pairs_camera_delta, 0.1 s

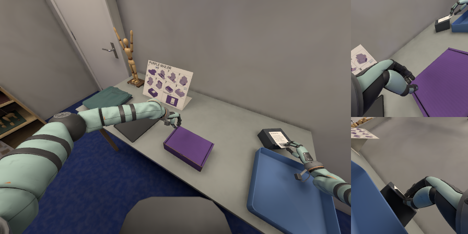R 620 167 662, -3 -9 100, -4 -99 -9, 0, tips 13 36 104, 18 48 105, 4 49 106. L 9 50 668, 20 78 60, -66 56 -50, 11, tips 13 -27 104, 18 -51 106, 3 -51 105. Base. Head 0 45. Camera 685, 0 -67 -74

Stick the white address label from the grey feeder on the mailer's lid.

R: position x=+0 y=+2 z=+2 rotation rx=-0.4 ry=-0.1 rz=+0.1 thumb thumb_x=+1 thumb_y=+9 thumb_z=-4 index index_x=+0 index_y=-8 index_z=-3 middle middle_x=+0 middle_y=-7 middle_z=-3 | L: position x=+0 y=+0 z=+0 rotation rx=+0.0 ry=+0.0 rz=+0.0 grip=-1 thumb thumb_x=+0 thumb_y=+0 thumb_z=+0 index index_x=+0 index_y=+0 index_z=-1 middle middle_x=+0 middle_y=+0 middle_z=+0 | base forward=+0 left=+0 turn_left=+0.0 | head pan=-0.1 tilt=+0.1
